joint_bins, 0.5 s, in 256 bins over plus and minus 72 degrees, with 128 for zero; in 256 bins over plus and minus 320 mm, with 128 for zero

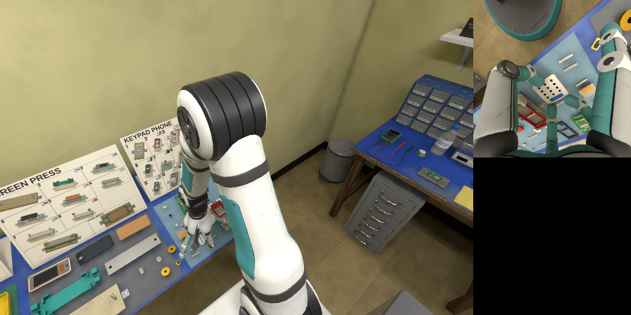R joints 2 23 135 0 23 -2, 416 -14 62, -2 0 -100, 100 -1 -2, 45, tips 0 -32 133, 102 -34 138, 17 24 132, -18 24 133, -102 -33 138. Torso joints 740. Base. Camera 7 139 849, 58 -43 -69, -60 -80 0

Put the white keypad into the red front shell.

153 141 110 123 135 104 48 128 128 128 128 128 128 128 128 128 128 128 128 128 128 128 128 128 128 128
